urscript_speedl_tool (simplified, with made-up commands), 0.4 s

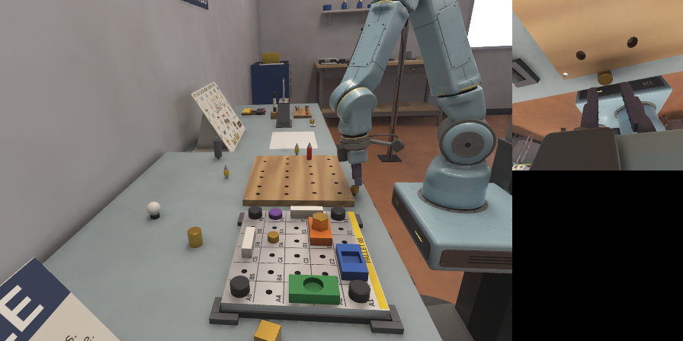R 237 326 700, 13 99 -2, 13 0 99, 30. Base. Camera 359, -2 38 92, 100 5 0

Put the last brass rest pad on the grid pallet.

speedl(in_tool([0.002, 0.001, 0.019, 0.00, 0.00, 0.00]), a=5)
rq_move(148)
set_base([0.000, 0.000, 0.000])
